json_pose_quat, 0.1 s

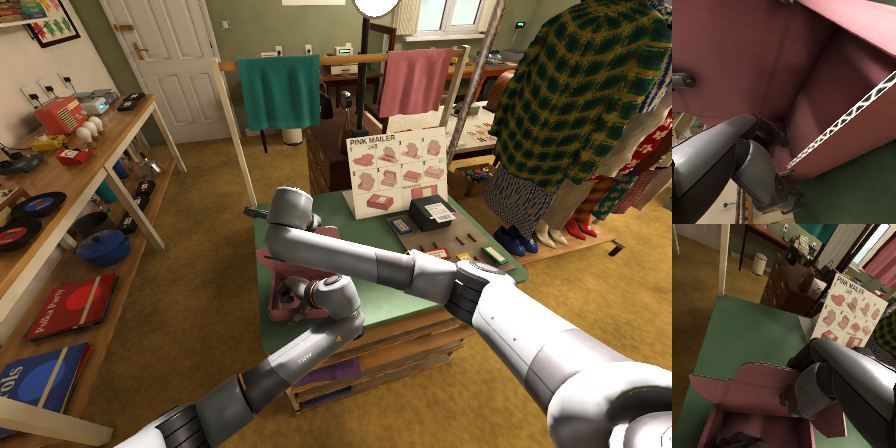R 589 43 961, -4 14 -99, 92 -38 -9, 0, tips 9 40 121, 24 48 122, 6 56 126, -14 65 120. L 485 91 827, -17 60 -78, -95 -30 -2, 42, tips 16 -7 123, 27 -87 125, 6 -44 75, -13 -40 67. Base. Head -6 43. Camera 130 -8 1455, 73 -7 -68, -10 -100 0
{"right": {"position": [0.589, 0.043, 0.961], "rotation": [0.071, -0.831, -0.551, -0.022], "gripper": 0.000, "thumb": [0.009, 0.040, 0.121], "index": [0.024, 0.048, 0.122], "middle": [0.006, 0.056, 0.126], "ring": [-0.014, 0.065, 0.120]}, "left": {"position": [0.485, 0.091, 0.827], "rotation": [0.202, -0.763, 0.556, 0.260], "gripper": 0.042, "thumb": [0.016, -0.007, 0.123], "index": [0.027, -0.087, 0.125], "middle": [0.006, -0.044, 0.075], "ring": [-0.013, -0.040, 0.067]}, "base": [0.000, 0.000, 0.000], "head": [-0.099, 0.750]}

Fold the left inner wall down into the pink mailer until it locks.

{"right": {"position": [0.590, 0.038, 0.953], "rotation": [0.069, -0.833, -0.548, -0.015], "thumb": [0.022, 0.071, 0.107], "index": [0.023, 0.036, 0.116], "middle": [0.006, 0.043, 0.119], "ring": [-0.014, 0.060, 0.118]}, "left": {"position": [0.484, 0.098, 0.823], "rotation": [0.196, -0.768, 0.547, 0.269], "gripper": 0.037, "thumb": [0.017, -0.009, 0.123], "index": [0.026, -0.080, 0.125], "ring": [-0.013, -0.040, 0.066]}, "head": [-0.097, 0.750]}
